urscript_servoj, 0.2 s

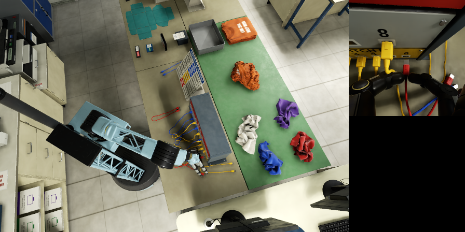R joints 89 68 14 114 -7 -30 60, 271 -627 47, 31 -45 -84, -77 -63 5, 6, tips 0 -17 158, 30 126 155, 0 12 161, -30 126 155. Torso joints 740. Camera -26 -639 1659, 30 22 -93, 48 -88 -5
servoj([1.5497, 1.1829, 0.2409, 1.9823, -0.1245, -0.5182, 1.0519])
rq_move(245)
set_thumb([0.000, -0.017, 0.158])
set_index([0.030, 0.126, 0.155])
set_middle([0.000, 0.012, 0.161])
set_ring([-0.030, 0.126, 0.155])
set_torso([0.740])

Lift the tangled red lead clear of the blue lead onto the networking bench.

servoj([1.5908, 1.1710, 0.2441, 2.0568, -0.1513, -0.6190, 1.0487])
rq_move(255)
set_thumb([0.000, -0.007, 0.152])
set_middle([0.000, -0.003, 0.151])
